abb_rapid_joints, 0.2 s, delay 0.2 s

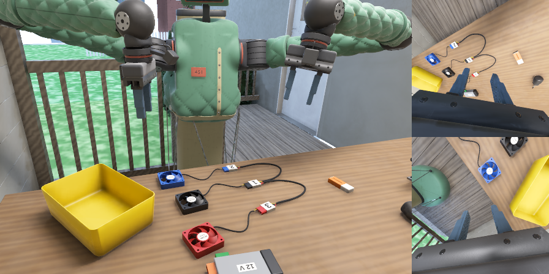R joints 122 52 -113 113 -70 84 -20, 691 -247 177, -1 3 -100, 97 -24 -2, 45. L joints 108 48 -93 112 102 -78 35, 733 140 213, 18 -24 -95, 49 86 -13, 45. Torso joints 509. Camera 1375 -193 390, -91 14 -39, 14 99 2
T_ROB_R: MoveAbsJ [121.6,52.2,-112.7,113.2,-70.3,84.3,-19.6], vmax, fine, tool0;
T_ROB_R: g_MoveTo 45.0;
T_ROB_L: MoveAbsJ [108.2,48.0,-93.2,111.6,101.9,-78.0,35.3], vmax, fine, tool0;
T_ROB_L: g_MoveTo 44.7;
Set_torso [509.1];

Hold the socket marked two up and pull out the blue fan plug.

T_ROB_R: MoveAbsJ [122.4,47.7,-116.3,113.0,-69.3,78.8,20.8], vmax, fine, tool0;
T_ROB_L: MoveAbsJ [104.5,48.9,-92.1,114.5,99.2,-70.9,27.1], vmax, fine, tool0;
